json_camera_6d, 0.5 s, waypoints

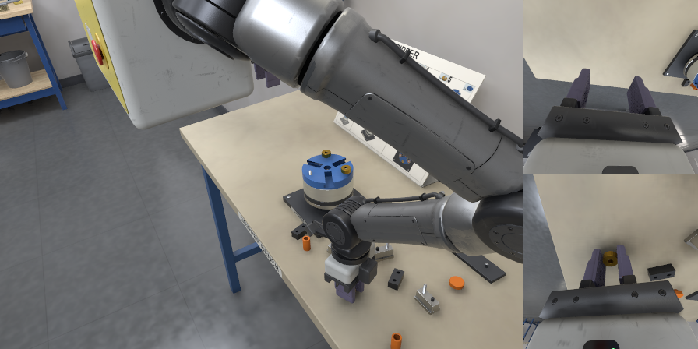R 173 223 830, 12 81 58, 66 -50 56, 22. L 16 -272 1195, 12 81 58, 41 49 -77, 60. Base. Camera 698, -11 -81 -58
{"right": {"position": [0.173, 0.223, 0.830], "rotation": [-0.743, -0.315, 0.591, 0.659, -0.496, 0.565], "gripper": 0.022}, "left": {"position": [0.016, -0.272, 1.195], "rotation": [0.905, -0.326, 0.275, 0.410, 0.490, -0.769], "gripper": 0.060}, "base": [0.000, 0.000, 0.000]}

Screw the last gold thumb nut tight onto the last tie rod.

{"right": {"position": [0.144, 0.095, 0.875], "rotation": [-0.981, 0.003, 0.194, 0.155, -0.591, 0.792], "gripper": 0.000}, "left": {"position": [0.016, -0.272, 1.195], "rotation": [0.905, -0.326, 0.274, 0.410, 0.490, -0.770], "gripper": 0.060}, "base": [0.000, 0.000, 0.000]}
